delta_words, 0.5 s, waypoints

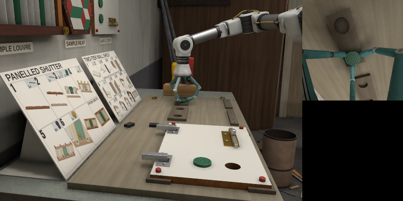R 151 345 1356, 0 100 0, 53 0 -85, 42, tips 0 -28 167, 24 14 167, -23 13 168. Base. Camera 360, 0 23 97, 100 -1 0

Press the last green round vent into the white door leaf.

R right 26 up 9 near 16 close 15t500504499i495498499m503498499 B500500500
